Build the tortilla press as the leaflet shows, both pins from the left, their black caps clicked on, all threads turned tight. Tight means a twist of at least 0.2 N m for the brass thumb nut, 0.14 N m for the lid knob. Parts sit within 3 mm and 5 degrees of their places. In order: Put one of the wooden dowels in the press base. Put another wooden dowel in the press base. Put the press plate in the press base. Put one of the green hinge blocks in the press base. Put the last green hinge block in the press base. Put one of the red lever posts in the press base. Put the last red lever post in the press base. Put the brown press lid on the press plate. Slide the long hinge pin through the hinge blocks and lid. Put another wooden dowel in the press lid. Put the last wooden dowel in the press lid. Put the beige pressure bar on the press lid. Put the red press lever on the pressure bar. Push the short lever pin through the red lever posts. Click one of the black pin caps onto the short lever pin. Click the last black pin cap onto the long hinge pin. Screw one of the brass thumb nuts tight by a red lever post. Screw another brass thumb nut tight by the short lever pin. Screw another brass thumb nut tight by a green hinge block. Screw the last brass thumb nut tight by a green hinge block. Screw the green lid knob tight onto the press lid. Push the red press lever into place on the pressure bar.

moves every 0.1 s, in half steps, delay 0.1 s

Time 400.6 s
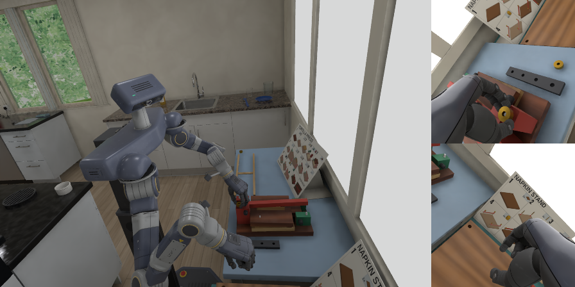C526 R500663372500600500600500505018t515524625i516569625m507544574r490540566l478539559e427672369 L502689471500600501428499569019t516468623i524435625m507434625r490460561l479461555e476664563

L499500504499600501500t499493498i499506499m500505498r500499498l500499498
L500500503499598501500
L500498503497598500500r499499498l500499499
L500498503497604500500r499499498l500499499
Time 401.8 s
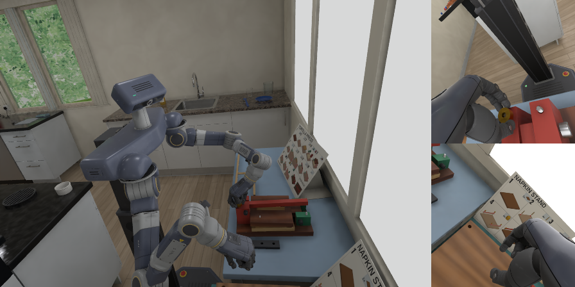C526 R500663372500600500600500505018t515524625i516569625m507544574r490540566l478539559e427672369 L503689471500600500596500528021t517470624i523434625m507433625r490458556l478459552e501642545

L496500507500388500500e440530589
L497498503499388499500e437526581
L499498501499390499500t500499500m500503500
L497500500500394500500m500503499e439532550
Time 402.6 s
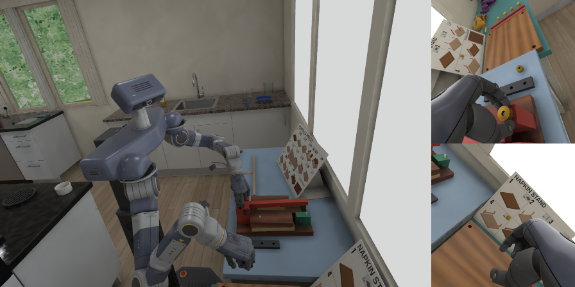C526 R500663372500600500600500505018t515524625i516569625m507544574r490540566l478539559e427672369 L502689471500600501471499596021t516469624i523433625m507432625r490458556l478459552e478656570

L500500500499392499500t500494499i500504499m499505498r500501507l501501505
L500498503500416497500t501490497i499506498m499507497r500499501l501500501
L500498503501460499500m500506498r500500497
L500498503501518499500t500494498i499505499r500500497l501499498
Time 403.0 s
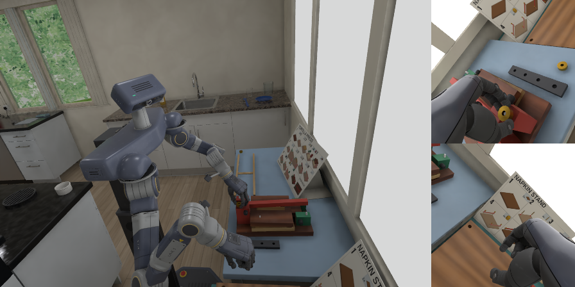C526 R500663372500600500600500505018t515524625i516569625m507544574r490540566l478539559e427672369 L502689471500600500414500550018t516467623i524434625m506433625r490459562l479460556e477668557

L500498506500574500500t500496499i500503500m500504499r500500497l500499498
L499500507500602500500l500500498
L499500504500604500500t499494499i499504499r500499497l500500498
L500500503500602500500t499493498i499506498m500505498l500499498
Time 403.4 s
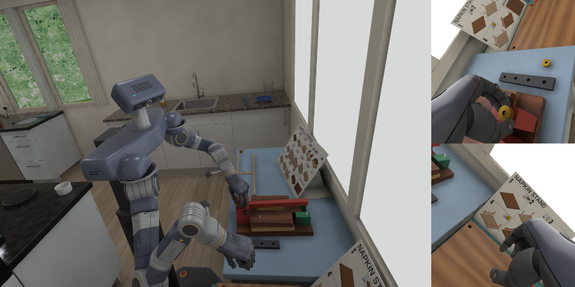C526 R500663372500600500600500505018t515524625i516569625m507544574r490540566l478539559e427672369 L502689471500600501443499582019t517467623i524434626m506434625r490459559l479459554e476661567

L500498503499602501500m500506498r500499498l500499498
L500498503499604501500
L500498503499608501500t499493498r499499499
L499498501499612501500
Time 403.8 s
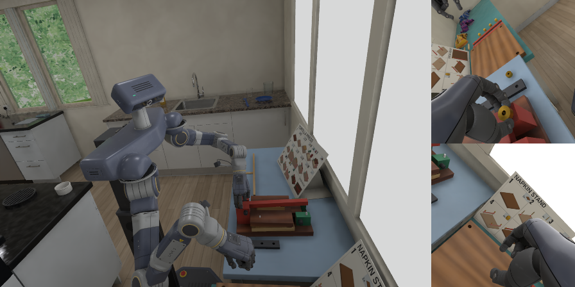C526 R500663372500600500600500505018t515524625i516569625m507544574r490540566l478539559e427672369 L503689471500600501515499599018t516467623i524434625m506433625r490458557l478459552e484650568

L499498501499614501500r500499499
L499498501499614501500t500495499i499503500m500504499e563466414
L496498502500612500500t500499500i500501500m500501500r501500500
L496498502500598500500t501501500i500498500m500499500r500501500e545464415
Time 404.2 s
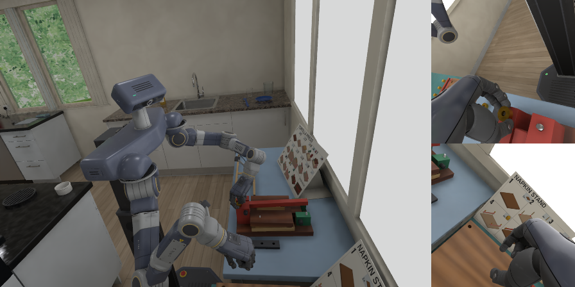C526 R500663372500600500600500505018t515524625i516569625m507544574r490540566l478539559e427672369 L503689471500600500584500554018t515467624i524435625m506433625r490457556l478459551e497645552

L497498500499556501500
L497498500
Li500501500m500501500
Lt498498499
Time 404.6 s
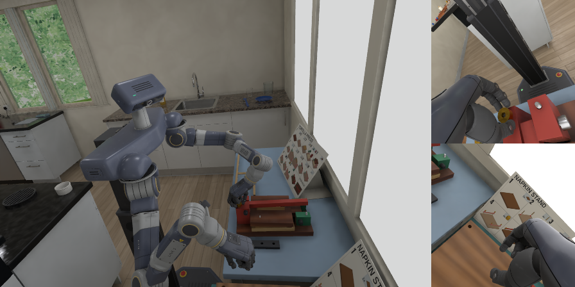C526 R500663372500600500600500505018t515524625i516569625m507544574r490540566l478539559e427672369 L503689471499600500599501512022t517470624i524433625m506433625r490458556l478459551e503640541

L497500500501486499500
L499500499501444499500t498497499
L499498499499406499500t498497499e461528579
L497498503499392499500t498497499
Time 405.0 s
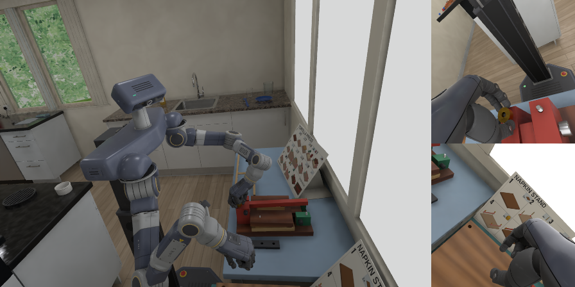C526 R500663372500600500600500505018t515524625i516569625m507544574r490540566l478539559e427672369 L503689471500600501596500530020t517469624i524435625m506434625r490458556l478459551e501642545

L496498504500390500500t498496499e440530586
L496498502499388501500
L496498502499390501500t501497500e438520568
L494500500500394500500t503496500e440534545
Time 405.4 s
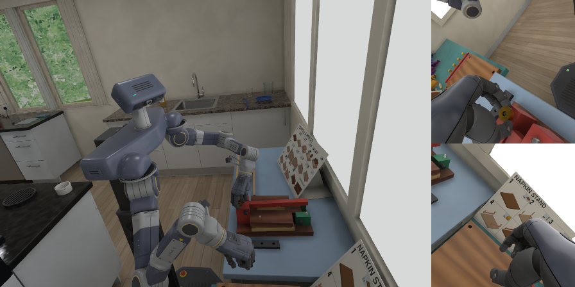C526 R500663372500600500600500505018t515524625i516569625m507544574r490540566l478539559e427672369 L503689471500600501543499590020t512469623i524434625m506434625r490458556l478459551e489648563

L493500502501398499500e444552518
L494500500500398500500t504496499
L496500499500398500500t504499500m501500500r500501507l501502506
L496500499501396499500t503496499i499502499m501503499r500501509l501502508
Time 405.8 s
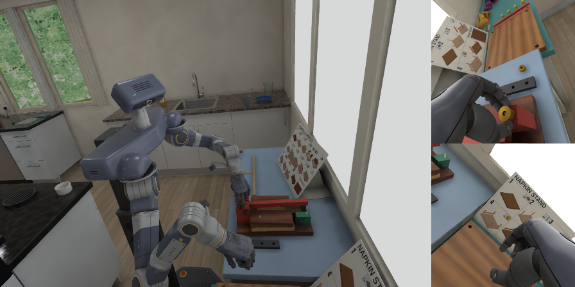C526 R500663372500600500600500505018t515524625i516569625m507544574r490540566l478539559e427672369 L502689471500600500467500594020t513469624i524434625m506433625r490458556l478459551e477657569

L499500499501394499500t501492498i499504499m500505498r500500505l501501504
L500500500501424499500t499490497i499504499m500507498r500499498l500499498
L500500503501470499500r500500497l501500497
L499500504503532500500m500505498r500500497l500500498
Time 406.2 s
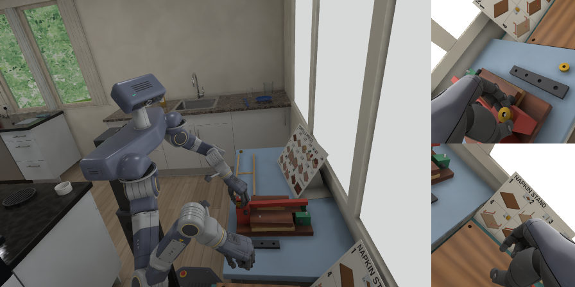C526 R500663372500600500600500505018t515524625i516569625m507544574r490540566l478539559e427672369 L502689470500600499414500551019t514468624i523436625m506434625r490459562l479460556e476668557

L500502506503582500500r500500497l500499498
L500502506501602499500i500502500l500500498
L500502506500604500500r500499497l500499498
L502502504500604500500
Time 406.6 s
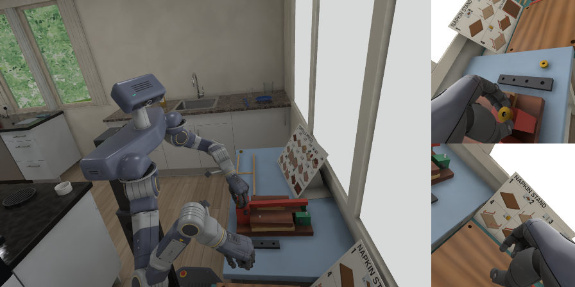C526 R500663372500600500600500505018t515524625i516569625m507544574r490540566l478539559e427672369 L502689471500600500454500589018t515468623i523435625m506434625r490459558l479460553e477657569

L501500501500602500500
L501500501500604500500t498492498m500506498r499499499l500499499
L501500501500608500500
L500500500500612500500
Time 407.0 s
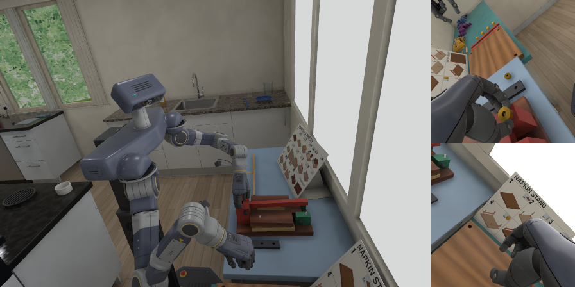C526 R500663372500600500600500505018t515524625i516569625m507544574r490540566l478539559e427672369 L503689471500600501519499598018t515467623i524435625m506434625r490458557l478459552e484650567

L500500500500614500500e570466418
L499500499500616500500t499495498i500502499m500503499
L499500499501614501500t500499500i500501500m500501500
L497498497501572501500t500501500i500498500m500499500e535472434
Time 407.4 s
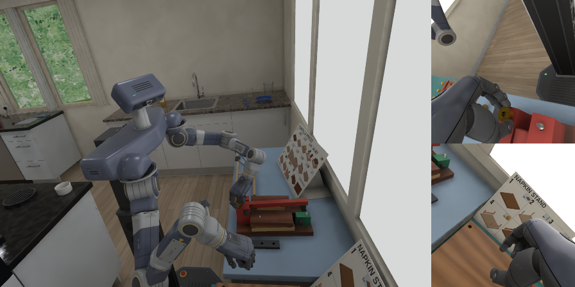C526 R500663372500600500600500505018t515524625i516569625m507544574r490540566l478539559e427672369 L503689471501600500586499552018t515468624i524435625m506434625r490457556l478458551e498644551

L497500500501488501500t500501500
L496500504500422500500m500499500
L496500507500396500500m500501500e447532588
L496498507500392500500e443526583
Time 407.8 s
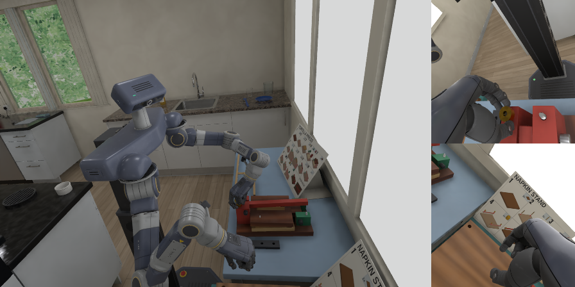C526 R500663372500600500600500505018t515524625i516569625m507544574r490540566l478539559e427672369 L503689470500600500586500550022t515470624i524433625m506433625r490457556l478458551e498644550

L494498503500394500500i500501500e438526574
L497500500500394500500
L497500500500396500500
L496500502499398501500e445548520
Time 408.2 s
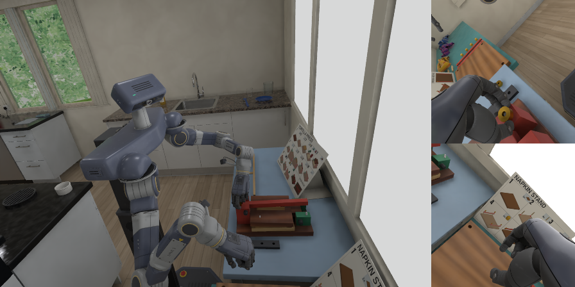C526 R500663372500600500600500505018t515524625i516569625m507544574r490540566l478539559e427672369 L503689471500600501524499597022t515470624i524433625m506433625r490457556l478458551e485650567

L496500502499400501500e452562496
L497500500500400500500t500502500i500504500r500502510l501503508
L499498501501398499500m500501500
L500498500501402499500t501499500i499500500
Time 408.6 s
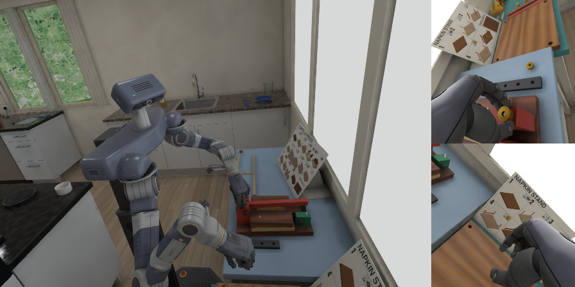C526 R500663372500600500600500505018t515524625i516569625m507544574r490540566l478539559e427672369 L502689471499600500451500587022t515470624i524434625m506432625r490458558l478459553e476661567

L503498503500438497500t501494499i499502499m500504499r500500501l500500501
L502498504499490499500t501489498i499504499m500506498r500500497l501500497
L499500504500548500500i499504499
L499502504503588500500t500491498i499505499r500500497l501499497
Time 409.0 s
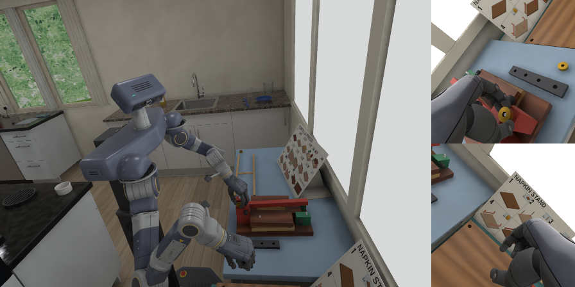C526 R500663372500600500600500505018t515524625i516569625m507544574r490540566l478539559e427672369 L502689471500600500419500559019t516469624i524435625m506434625r490460565l479461558e475668560

L500502506501602499500t500491497m500505498r500500497l501499497
L502500504500604500500
L501498501499602501500i500506498r500500497l500500498
L501498501499600501500t497493498r500499497l500500498
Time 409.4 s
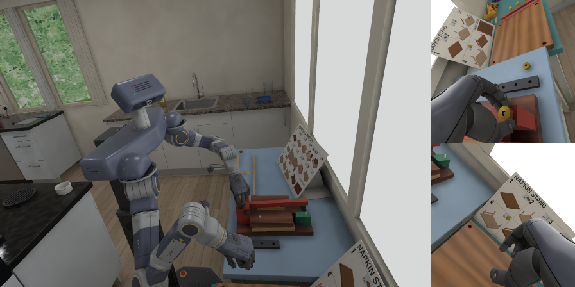C526 R500663372500600500600500505018t515524625i516569625m507544574r490540566l478539559e427672369 L502689471500600502476499597018t517467623i523435625m506434625r490460561l479460554e479655569

L501498501497602500500
L500498500497606500500
L500498500499608501500t496492498r500499498l500499499
L500500500500608500500t496492498i499505499m500504499e564464418
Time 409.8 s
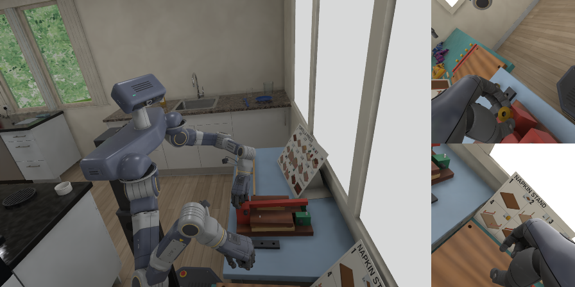C526 R500663372500600500600500505018t515524625i516569625m507544574r490540566l478539559e427672369 L503689471500600500558500581018t519468624i524436625m506435625r490459558l479460552e493648558

L497500500500610500500t499497499i499502500m500501500r500500499
L497498500500606500500t501500500i500499500m500499500r500501501l500501501
L499498499500572500500t500501500i500498500m500498500e531474436
Lt498501500r500500501
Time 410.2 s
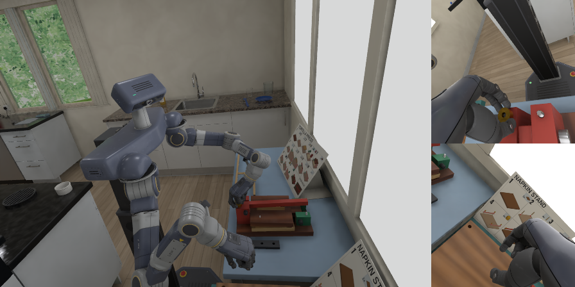C526 R500663372500600500600500505018t515524625i516569625m507544574r490540566l478539559e427672369 L503689471499600500597501524018t520468624i524436625m506435625r490459557l478460552e501642543

hold
L499500501499500499500
Lm500501500
hold
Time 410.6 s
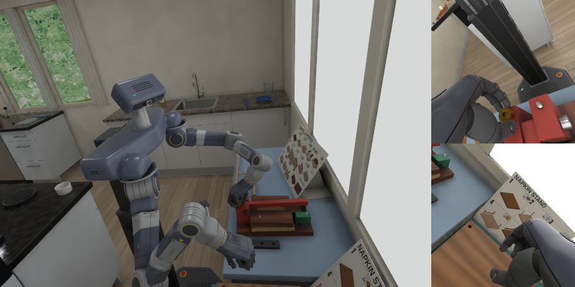C526 R500663372500600500600500505018t515524625i516569625m507544574r490540566l478539559e427672369 L503689471500600500599500512022t519470624i524434625m506433625r490459558l478460553e503640540

L499500501501498499500t499498499
L497500503501462499500m500501500
L497502503500418500500t499498499e466526570
L496500504499394501500i500501500
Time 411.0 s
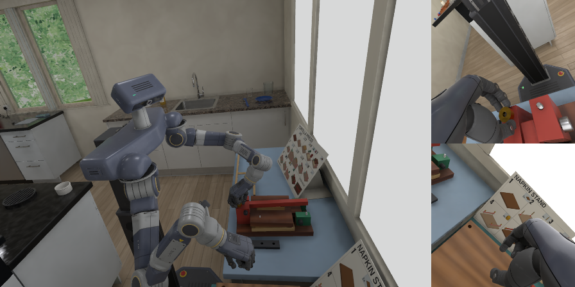C526 R500663372500600500600500505018t515524625i516569625m507544574r490540566l478539559e427672369 L503689470500600500597499523022t518470624i524434625m506434625r490459558l478460553e502642543

L494500506500390500500e441534588
L496498504499388499500t500498500e437528584
L497498503499388499500
L497498500499392501500t501498500
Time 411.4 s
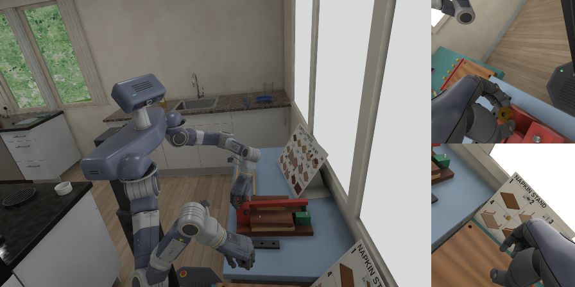C526 R500663372500600500600500505018t515524625i516569625m507544574r490540566l478539559e427672369 L503689471501600500541499591021t517470623i524434625m506433625r490459558l478460553e486650566

L497500500499398501500t498502501m501500500r500500502l501500502e440550523
L497498500500426500500t498503501i500505500r500501508l501501507
L499498501500464500500t499495499i499503499m500503499
Lt501480493i498509497m499510496r500500503l500500502
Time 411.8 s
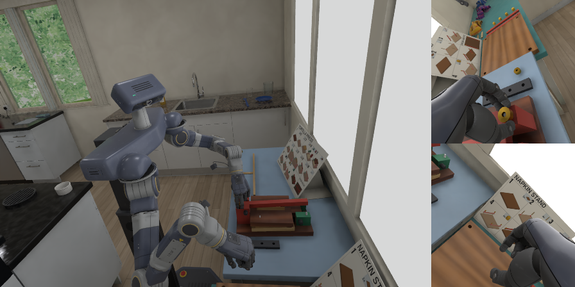C526 R500663372500600500600500505018t515524625i516569625m507544574r490540566l478539559e427672369 L502689471500600500482500598022t516471624i524435625m507433625r490459561l479461555e478657569

Lt503470488i497514495m499515494r500500497l500500498
Lt502477492i498511497m499511496r500500497l501500497
Lt503475490i498513496m499512495r500500497l501499497
Lt503472488i498514495m500514494r500500497
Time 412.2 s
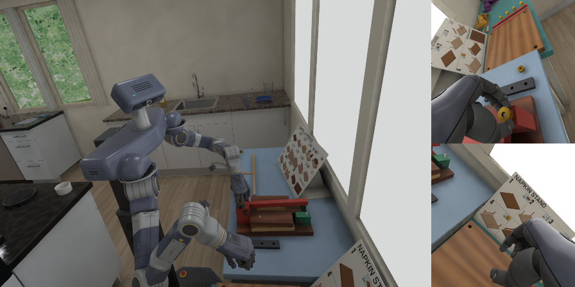C526 R500663372500600500600500505018t515524625i516569625m507544574r490540566l478539559e427672369 L502689471500600500478500598017t515468623i524436625m506435624r490460562l479461557e478657569

Lt504469486i498516494m500515494l500499498
Lr500500497l500500498
L501498501500522500500m499515493l500500498
L501498501500556500500r499499498l500499498
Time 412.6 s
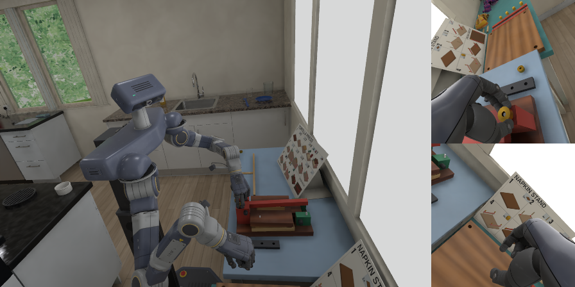C526 R500663372500600500600500505018t515524625i516569625m507544574r490540566l478539559e427672369 L502689471500600500478500598016t515467623i525437625m506435625r491460559l479460554e478657569

L500498500499556499500
L499498501499528499500
Lt498470486m501513495r500499499l500499499
hold
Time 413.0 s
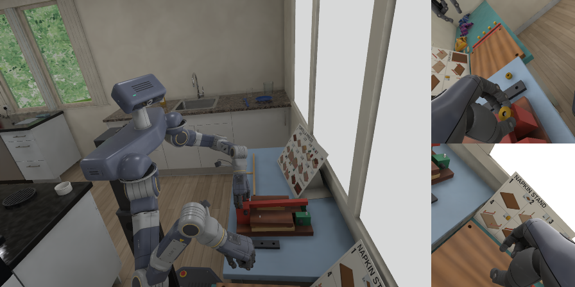C526 R500663372500600500600500505018t515524625i516569625m507544574r490540566l478539559e427672369 L503689471500600500509500600015t520466623i525437625m505437624r490459558l479459552e481654568

hold
Lt496471487m500513494r500499499
L496498502500508500500
L497498500500534500500
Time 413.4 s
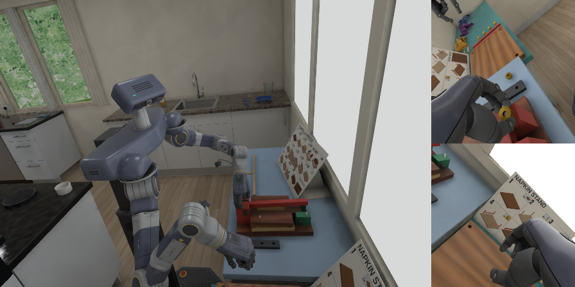C526 R500663372500600500600500505018t515524625i516569625m507544574r490540566l478539559e427672369 L503689471500600500508500600015t520466623i525437625m506437624r490458557l478458551e481654568

L497498500500554500500
L497498500500538500500t495471486r500499499
L496498502500514500500
hold
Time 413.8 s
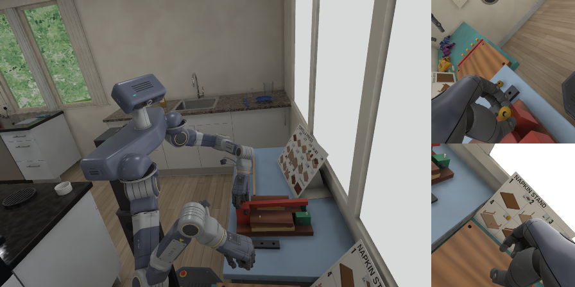C526 R500663372500600500600500505018t515524625i516569625m507544574r490540566l478539559e427672369 L503689471500600500534500594015t521466623i524437625m506437624r490457556l478458551e486652564

Lt492471486
hold
hold
L500498500500510500500
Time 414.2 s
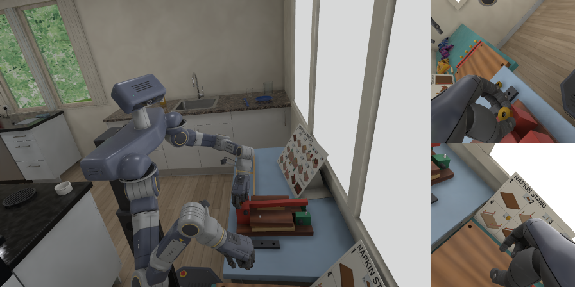C526 R500663372500600500600500505018t515524625i516569625m507544574r490540566l478539559e427672369 L503689471500600500535500594014t520466623i524437625m506436624r490457556l478458551e486652564

L500498500500524500500
L500498500500524500500t492472486
hold
Lt491472487m500514494
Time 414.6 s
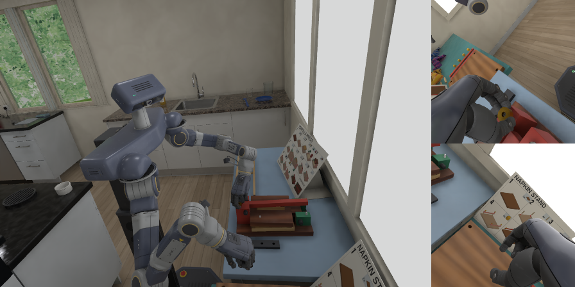C526 R500663372500600500600500505018t515524625i516569625m507544574r490540566l478539559e427672369 L503689471500600500547501589014t520466623i524437625m506436624r490457556l478458551e488652562

L500498500501502499500
Lt490472487
hold
L500498500500510500500
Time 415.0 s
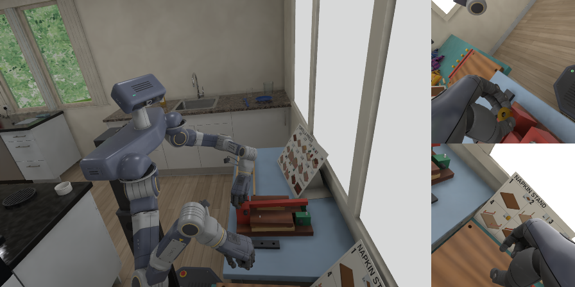C526 R500663372500600500600500505018t515524625i516569625m507544574r490540566l478539559e427672369 L503689471500600500547500588014t519466623i524438625m506436624r490457556l478458551e488652562

L500498500500522500500t489472486e517486488
L500498500500522500500
hold
L501498499499504499500
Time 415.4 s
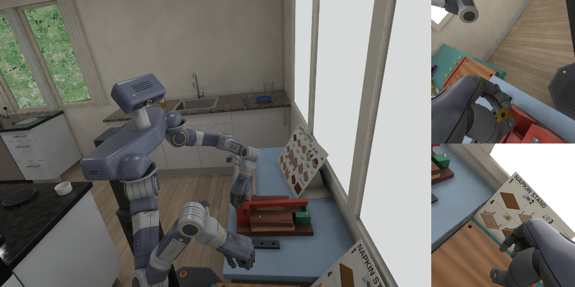C526 R500663372500600500600500505018t515524625i516569625m507544574r490540566l478539559e427672369 L502689471499600500557500582013t519466623i524439624m505436624r490457556l478458551e490650560

Lt489472486i497512495
hold
L504498498501510499500
L504498498501522499500
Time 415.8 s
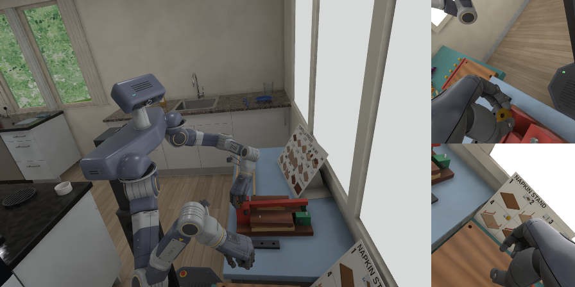C526 R500663373500600500600500505018t515524625i516569625m507544574r490540566l478539559e427672369 L502689471499600500558500581013t518466623i523440624m505436625r490457556l478458551e490650560

L504498496499522499500
Lm501516493
L503498497
hold
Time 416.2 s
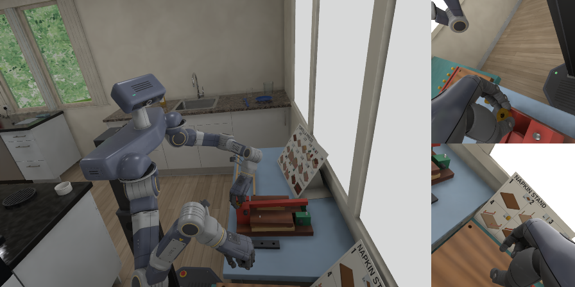C526 R500663373500600500600500505018t515524625i516569625m507544574r490540566l478539559e427672369 L502689471499600500567501574013t519466623i523440624m506435625r490457556l478458551e492649557

Lt491473487i499510496m500515493
Lt495487495i499505498m500507497
Lt499500500i500499500m499500500
L503498497t499502500i499498500m500499500
Lt498503500i499498500m500498500
hold
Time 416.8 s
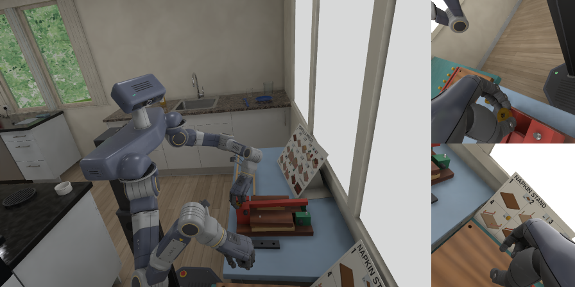C526 R500663372500600500600500505018t515524625i516569625m507544574r490540566l478539559e427672369 L502689471500600500567501574016t521467623i524438624m506434625r490457556l478458551e492649557

Lt498500500m500499500
L500500500501478499500m500501500
L499500501501444499500e470512538
L497500503500424500500t498498499i500502499
